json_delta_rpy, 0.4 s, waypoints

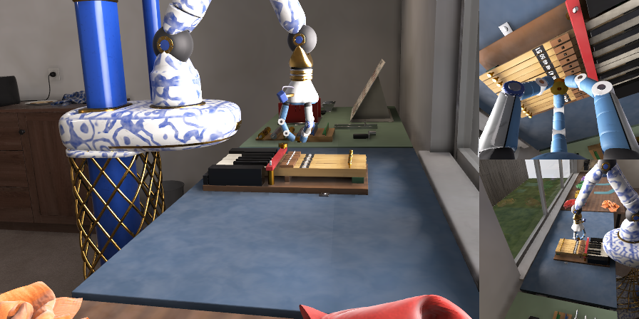R 411 -33 891, -4 0 -100, -58 81 3, 21, tips 0 -18 145, 16 9 146, -17 9 146. Base. Camera 565 -1319 1137, -24 94 -23, 97 23 -5

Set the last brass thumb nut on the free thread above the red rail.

{"arm": {"position": {"x": -60.9, "y": -71.3, "z": -7.0}, "rotation": {"roll": 2.1, "pitch": 2.3, "yaw": 31.3}, "grip": 0.05, "thumb": {"thumb_x": 0.0, "thumb_y": 9.6, "thumb_z": -4.4}, "index": {"index_x": -13.7, "index_y": -7.8, "index_z": -7.2}, "middle": {"middle_x": 14.8, "middle_y": -7.9, "middle_z": -7.4}}, "base": {"forward": -0.1, "left": -0.1, "turn_left": 0.0}}
